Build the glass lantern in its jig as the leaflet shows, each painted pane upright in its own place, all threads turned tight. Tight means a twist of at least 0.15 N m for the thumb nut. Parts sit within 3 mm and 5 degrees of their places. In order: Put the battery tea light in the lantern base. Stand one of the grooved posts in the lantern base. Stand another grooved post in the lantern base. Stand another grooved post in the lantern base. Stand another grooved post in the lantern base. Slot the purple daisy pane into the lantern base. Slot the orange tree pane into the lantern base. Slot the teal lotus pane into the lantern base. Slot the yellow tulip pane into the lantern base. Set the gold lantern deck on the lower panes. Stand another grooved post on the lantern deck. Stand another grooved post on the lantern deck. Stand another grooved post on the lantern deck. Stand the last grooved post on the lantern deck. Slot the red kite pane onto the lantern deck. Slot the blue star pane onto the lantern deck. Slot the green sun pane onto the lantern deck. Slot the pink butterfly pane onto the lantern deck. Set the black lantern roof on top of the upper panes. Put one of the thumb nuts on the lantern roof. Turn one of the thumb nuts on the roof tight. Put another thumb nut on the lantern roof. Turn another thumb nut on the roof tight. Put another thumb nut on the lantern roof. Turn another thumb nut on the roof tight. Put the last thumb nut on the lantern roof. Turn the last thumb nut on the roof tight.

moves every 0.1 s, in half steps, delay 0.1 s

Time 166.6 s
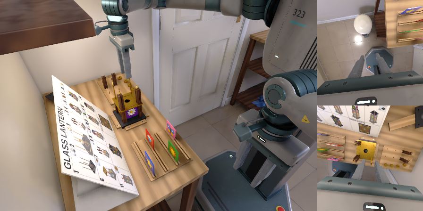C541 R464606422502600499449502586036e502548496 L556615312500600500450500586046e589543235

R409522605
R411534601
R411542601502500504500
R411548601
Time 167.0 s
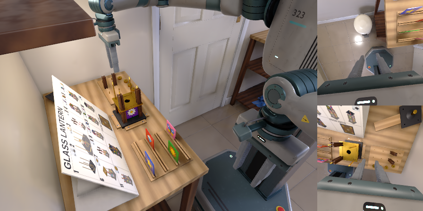C541 R447612442502600499449502586036e506548502 L556615312500600500450500586046e589543235

R412550599
R416552595
R422552590e488510481
R438554571
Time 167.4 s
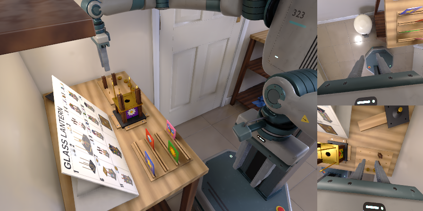C541 R432620458502600499449502586036e506550501 L556615312500600500450500586046e589543234

R458556549
R478556526
R491552511
R498534504
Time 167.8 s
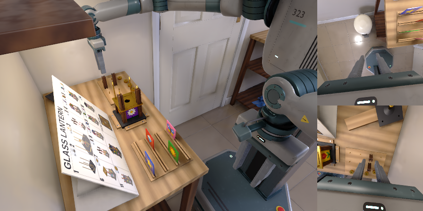C541 R427630465501600499449501586036e504553499 L556615312500600500450501586046e589543234

hold
hold
R502498498
hold
hold
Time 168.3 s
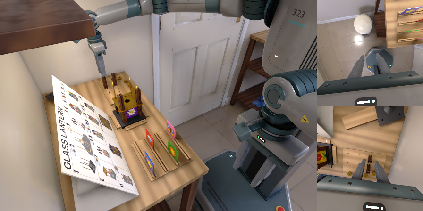C541 R426632465500600500449501586036e504554498 L556615312500600500450501586046e589543234

hold
R502516498
R502536498500502502500
R504548498
R504544498
R502528498
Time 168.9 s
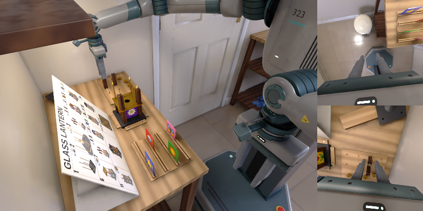C541 R426638465500600500450500587036e504556498 L556615312500600500450500586046e589543235

hold
hold
hold
R504498500500500500474
